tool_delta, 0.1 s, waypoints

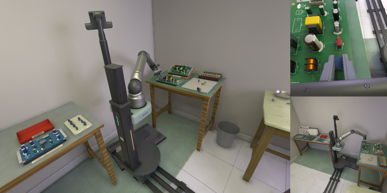R 158 575 1501, 51 73 -45, -67 1 -75, 15. Base. Camera 607, -4 47 88, 100 8 0

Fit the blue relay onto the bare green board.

R500500500500499500510 B500499500
